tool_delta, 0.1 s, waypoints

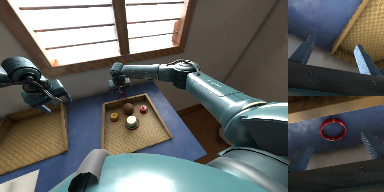R -150 470 502, -13 94 31, -93 -1 -36, 95. L -374 361 301, -18 96 21, -74 1 -67, 76. Base. Camera 538, 0 71 70, 100 0 0

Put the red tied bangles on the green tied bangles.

R501500500500501500500 L481520502498497494500 B500500500
